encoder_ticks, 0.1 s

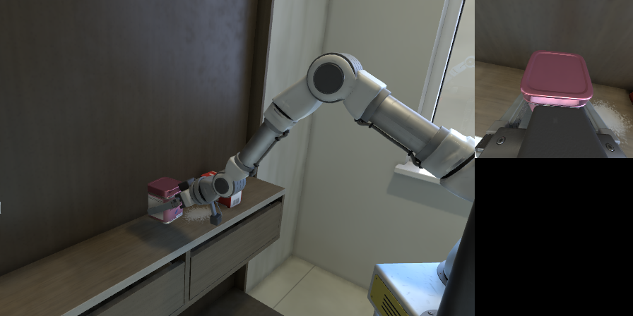R joints -51 56 2 92 0 -26 -2, 472 579 81, 52 67 -53, 79 -61 0, 73. Torso joints 234. Camera -419 518 543, 93 -14 -33, -13 -99 7
1472,2690,2068,3090,2051,1751,2024,73,234

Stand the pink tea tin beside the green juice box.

1553,2650,2099,3108,1978,1776,2044,68,234
